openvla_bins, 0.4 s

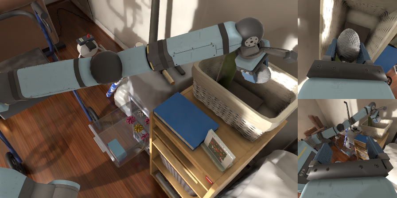R -40 225 167, 8 -75 66, 99 11 0, 94. L 344 -90 701, 48 49 73, -63 77 -10, 52. Camera 1190, -1 -61 -79

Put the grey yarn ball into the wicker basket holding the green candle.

128 128 128 128 128 128 255 136 158 169 128 128 128 132
